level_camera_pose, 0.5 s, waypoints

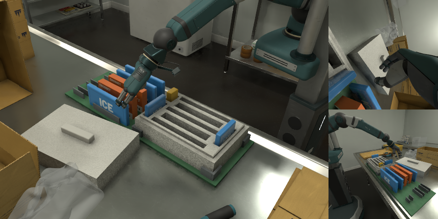R -111 586 822, -38 90 23, -50 1 -87, 28, tips 15 25 124, 21 68 125, 4 68 125. Base. Camera 745, 1 60 80, 100 -2 0
R472647456462590523450501413028t500500500i500500500m500500500 B500500500

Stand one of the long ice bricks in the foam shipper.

R451651483466590529436501423028
